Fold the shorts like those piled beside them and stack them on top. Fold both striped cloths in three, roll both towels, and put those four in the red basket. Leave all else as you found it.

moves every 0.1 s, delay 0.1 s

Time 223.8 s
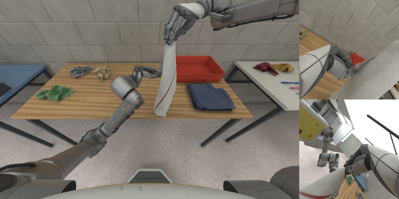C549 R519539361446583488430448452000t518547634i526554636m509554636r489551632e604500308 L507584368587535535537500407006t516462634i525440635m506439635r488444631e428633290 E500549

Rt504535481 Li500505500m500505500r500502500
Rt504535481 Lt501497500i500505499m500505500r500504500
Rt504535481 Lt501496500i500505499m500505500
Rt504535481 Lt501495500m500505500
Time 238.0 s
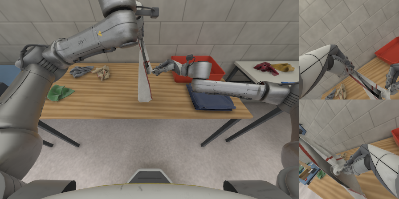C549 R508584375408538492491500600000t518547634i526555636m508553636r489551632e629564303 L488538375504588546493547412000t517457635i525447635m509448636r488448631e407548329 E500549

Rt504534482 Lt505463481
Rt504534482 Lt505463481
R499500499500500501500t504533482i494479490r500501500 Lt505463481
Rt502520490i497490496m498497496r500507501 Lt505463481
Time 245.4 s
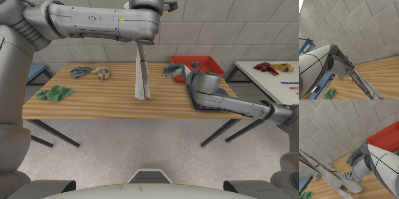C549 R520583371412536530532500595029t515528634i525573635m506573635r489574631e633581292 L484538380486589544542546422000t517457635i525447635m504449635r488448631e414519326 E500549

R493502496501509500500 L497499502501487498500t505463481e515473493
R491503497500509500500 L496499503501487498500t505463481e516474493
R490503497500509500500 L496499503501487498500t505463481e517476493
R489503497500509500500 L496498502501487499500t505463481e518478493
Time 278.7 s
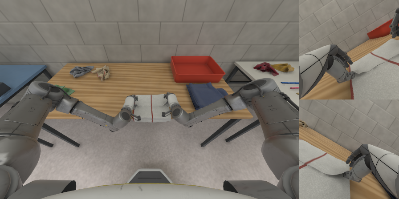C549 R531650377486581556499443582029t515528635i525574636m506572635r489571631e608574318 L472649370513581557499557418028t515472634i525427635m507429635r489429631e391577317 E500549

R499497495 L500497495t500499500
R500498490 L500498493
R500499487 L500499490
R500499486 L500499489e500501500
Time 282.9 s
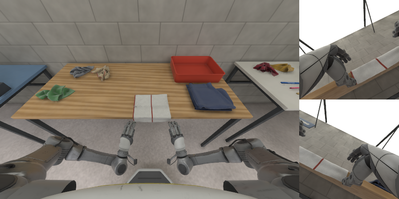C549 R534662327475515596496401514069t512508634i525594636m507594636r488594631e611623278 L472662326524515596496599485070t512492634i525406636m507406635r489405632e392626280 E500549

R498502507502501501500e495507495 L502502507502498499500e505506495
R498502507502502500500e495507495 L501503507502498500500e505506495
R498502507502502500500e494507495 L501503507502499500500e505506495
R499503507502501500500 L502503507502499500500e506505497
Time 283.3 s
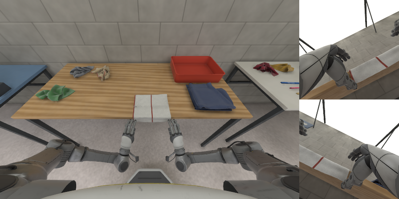C549 R533663330477512597497401511085t510500634i525602636m507602636r488602631e609626276 L472663330522512597497599489086t510500634i525398636m507398635r489397632e394628278 E500549

R498503507502501501500 L502502507503499499500
R498503508503501501500 L502502507503499499500
R498502507 L501502507e506505497
R499501504501501500500 L501501504501499500500
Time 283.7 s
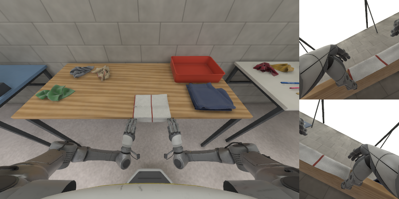C549 R533664333478508597499400508085t510500634i525602636m507602636r488602631e606628275 L473664333521508597498600492086t510500634i525398636m507398635r489397632e397630278 E500549

hold
L500500499
hold
L500500500
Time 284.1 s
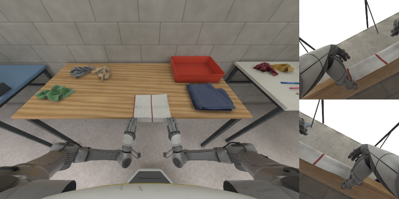C549 R532665335479507598499400507085t510500634i525602636m507602635r488602631e605629276 L473665334520507598498600493086t510500634i525398636m507398635r489397632e398631277 E500549

R500499504 L500499504
R500499509 L500499509
R500499512 L499499512
R500500511 L499500512
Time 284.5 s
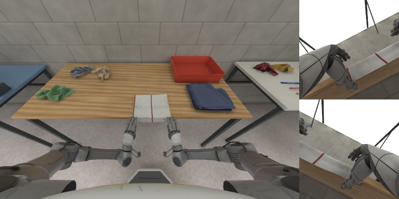C549 R532665336479507598499400507085t510500634i525602636m507602635r488602631e605629277 L474665336520507598498600493086t510500634i525398636m507398635r489397632e399631277 E500549

R500500511 L500499511
R500499511 L501499511
R500499512 L500499511
R500499512 L500500511
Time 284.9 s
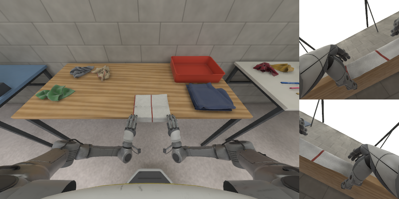C549 R532665341479507598499400507085t510500634i525602636m507602635r488602631e604628278 L473665341520507598498600493086t510500634i525398636m507398635r489397632e399631279 E500549

R500500511 L500500511
R500499510 L500499511
R500495506 L500495507
R500491502 L500490502
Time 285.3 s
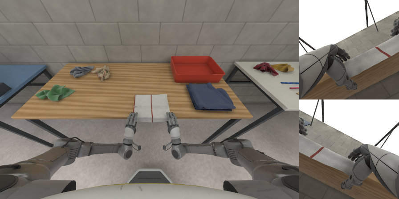C549 R533665346479507598499400507085t510500634i525602636m507602635r488602631e603628280 L473665346520507598498600493086t510500634i525398636m507398635r489397632e401630281 E500549

R500488499 L500488499
R499487499 L500488499
R500488499 L500488499
R500489499 L500489499
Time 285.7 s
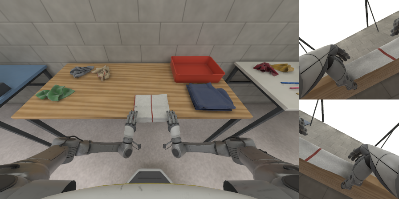C549 R532661347479508598499400507085t510500634i525602636m507602635r488602631e605626281 L473661347520507598498600493086t510500634i525398636m507398635r489397632e398629282 E500549

R500492496 L500492496
R500495494 L499495493
R500498492 L499497492
R500498492 L500498492
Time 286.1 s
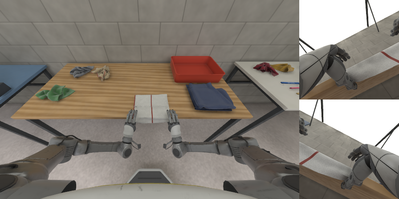C549 R532658346479508598499400507085t510500634i525602636m507602635r488602631e607625281 L473658345520507598498600493086t510500634i525398636m507398635r489397632e396627282 E500549

R500498492 L500498492
R500497492 L500498492
R500497492 L500497492e499499501
R500497492 L500497492
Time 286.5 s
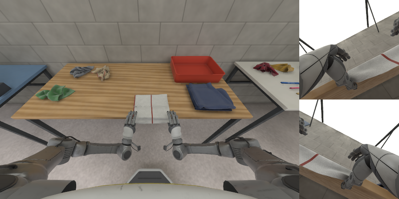C549 R532657343479507598499400507085t510500634i525602636m507602635r488602631e608625280 L473657343520507598498600493086t510500634i525398636m507398635r489397632e395627281 E500549

R500495493e501498502 L500495493
R499493493 L500493494
R500492494 L500492495
R500493495 L500492495
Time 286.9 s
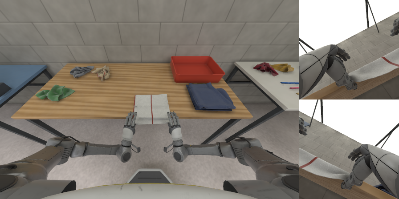C549 R532656340479507598499400507085t510500634i525602636m507602635r488602631e609624280 L473655340520507598498600493086t510500634i525398636m507398635r489397632e394627281 E500549

R500492495 L500492494
R500492495 L500493494
R500495496 L500495496
hold
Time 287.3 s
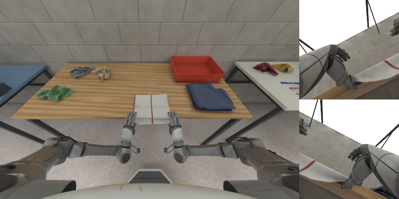C549 R533653338479508598499400507085t510500634i525602636m507602635r488602631e611623279 L473653338520507598498600493086t510500634i525398636m507398635r489397632e392626280 E500549

hold
hold
hold
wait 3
R500497499 L501497499
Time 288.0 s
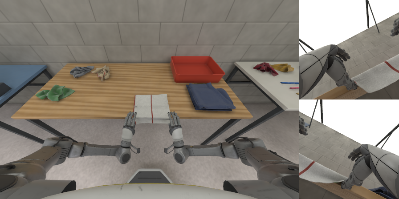C549 R533652338479507598499400507085t510500634i525602636m507602635r488602631e611623279 L473652338520507598498600493086t510500634i525398636m507398635r489397632e392626280 E500549

R500495499 L502495499
R500494498 L502494499
R500494498 L502494498
R500494498 L502494498
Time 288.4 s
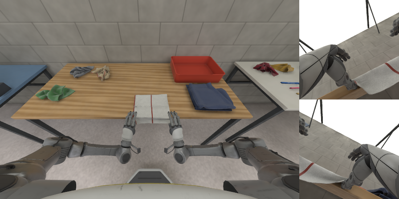C549 R532651338479507598499400507085t510500634i525602636m507602635r488602631e612622279 L474651338520507598498600493086t510500634i525398636m507398635r489397632e392626281 E500549

R500494499 L502494498
R500496499
hold
hold
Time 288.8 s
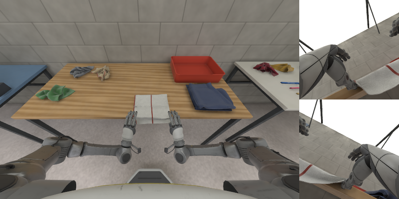C549 R533649338479507598499400507085t510500634i525602636m507602635r488602631e613621279 L475649337520507598498600493086t510500634i525398636m507398635r489397632e392625281 E500549

R499500499i500499500m500498500r500498500 L500500499t500501500i500501500m500502500r500501500
R499501499t500503500i500496500m500495500r500495500 L500502499t500497500i500504500m500505500r500504500
R500502498i500496500 L500503498i500504500
R500503498i500496500m500495500r500495500 L500503498i500504500m500505500r500504500
R500503498t500503500i500496500m500495500r500495500 L500502498t500498500i500504500m500505500r500504500
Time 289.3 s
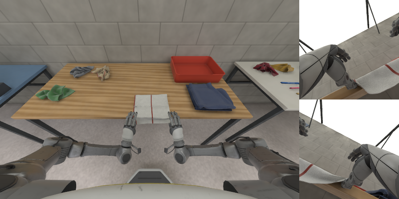C549 R533650337479507598499400507079t511503634i525598636m507597636r488598631e612622279 L475650337520507598498600493079t511497634i525402636m507403635r489401632e392626281 E500549

R500502499i500496500m500495500r500495500 L500502499t500498500i500504500m500505500r500504500
R500502499t500502500i500496500m500495500r500495500 L500502499i500504500m500505500r500504500
R500502498t500503500i500496500m500495500r500495500 L500502499t500498500i500504500m500505500r500504500
R500502498i500495500m500495500r500495500 L500502498t500498500i500505500m500505500r500504500
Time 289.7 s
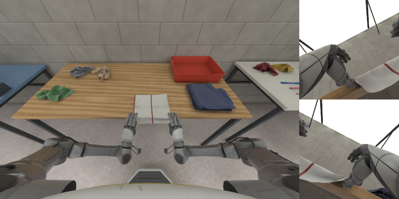C549 R532651337479507598499400507071t511505634i525593636m507591636r489591631e612622279 L475651337520507598498600493072t511495634i525407636m507409635r489406632e393626280 E500549

R500503498t500503500i500495500m500495500r500495500 L500502498i500505500m500505500r500505500
R500503499t501503500i500495500m500495500r500495500 L500503498t500498500i500505500m500505500r500505500
R500502499i500495500m500495500r500495500 L499503499t500498500i500505500m500505500r500505500
R500502498t501503500i500495500m500495500r500495500 L499503499t500497500i500505500m500505500r500505500
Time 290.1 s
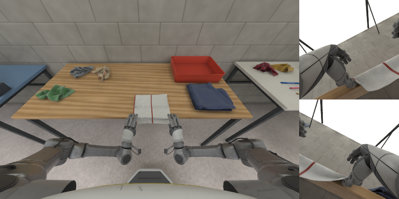C549 R533653337479507598499400507061t512508634i525587636m507585636r489585631e611623278 L475652337520507598498600493063t511493634i525413636m507415635r489412632e393627280 E500549

R499502498t501504500i500495500m500495500r500495500 L500502499i500505500m500505500r500505500
R499502498t501504500i500495500m500495500r500495500 L500502498t501497500i500505500m500505500r500505500
R500502499t501505500i500495500m500494500r500495500 L500502498t501497500i500505500m500505500r500505500
R500503499t501505500i500495500m500494500r500495500 L500502498t501496500i500505500m500505500r500506500
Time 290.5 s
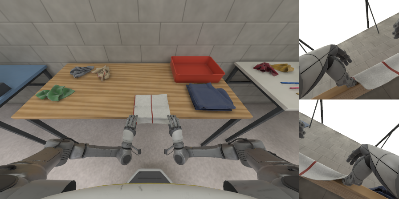C549 R532654337479507598499400507051t512513634i525581636m507578636r489579631e611624278 L475654336520507598498600493054t512490634i525419636m507421635r489418632e394627279 E500549

R500503499t501506500i500495500m500494500r500495500 L500502499t501496500i500505500m500505500r500506500
R500502498t501506500i500495500m500494500r500495500 L500503499t501495500i500505500m500505500r500506500
R500502498t501506500i500494500m500494500r500495500 L500503499t501494500i500506500m500505500r500506500
R500502499t501506500i500494500m500494500r500495500 L500502498t501494500i500506500m500505500r500506500
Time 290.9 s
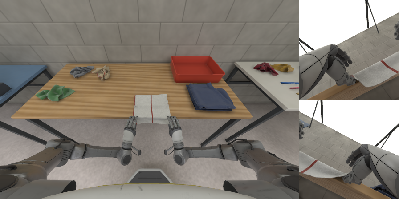C549 R532655336479507598499400507037t513520634i525574636m507571636r489573631e610624278 L475655336520507598498600493042t513485634i525426636m507428635r489425632e394628279 E500549

R500502499t501506500i500494500m500494500r500495500 L500502498t501493500i500506500m500505500r500506500
R500502499t501506500i500494500m500494500r500495500 L500502498t501493500i500506500m500505500r500506500
R500502498t501506500i500494500m500494500r500495500 L500502499t501493500i500506500m500505500r500506500
R500502498t501506500i500494500m500494500r500495500 L500502499t501493500i500506500m500505500r500506500
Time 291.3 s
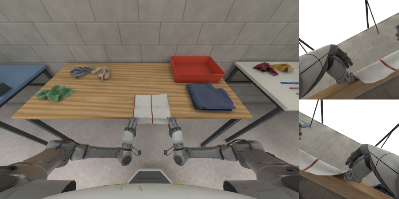C549 R532656336479507598499400507022t515527634i525567636m507563636r489566631e610625277 L475656336520507598498600493027t514477634i525433636m507434636r489433632e395628278 E500549

R500502499t501506500i500494500m500494500r500495500 L500502499t501494500i500506500m500506500r500506500
R500502499t501506500i500494500m500494500r500495500 L500503498t501494500i500506500m500506500r500506500
R500502499t501505500i500494500m500494500r500495500 Lt501494500i500506500m500506500r500506500
R500503498t501505500i500493499m500494499r500495500 L500502499t501494500i500507500m500506500r500506499
